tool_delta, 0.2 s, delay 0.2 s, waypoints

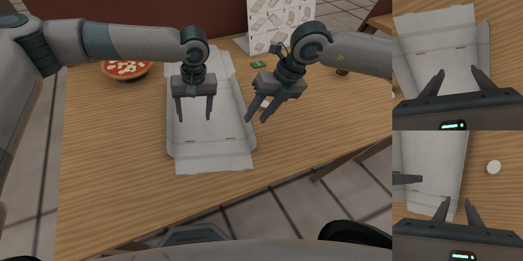R 196 462 377, -19 98 -1, 98 19 9, 45. L -8 488 406, 0 100 0, -100 0 -9, 84. Base. Head -6 54. Camera 548, 0 82 58, 100 0 0

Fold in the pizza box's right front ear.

R428553498490499500503 L502496556500500500499 B500500500 E502498
